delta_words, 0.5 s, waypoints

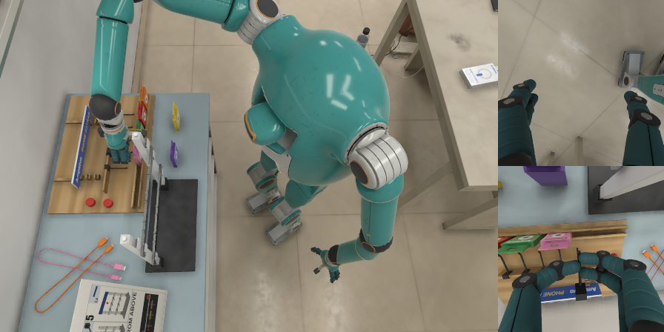R -350 996 467, -6 99 -9, 3 -9 -100, 0, tips 0 -9 129, 12 6 130, -12 5 131. L 359 1565 223, 0 100 0, -55 0 84, 126, tips 0 75 145, 12 -74 147, -12 -74 147. Base. Camera 1916, 2 92 40, 100 -3 0

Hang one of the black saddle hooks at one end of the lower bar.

R right 130 up 30 away 34 tipaway 0t500503498i500498499m500498499 L near 1 B500500500
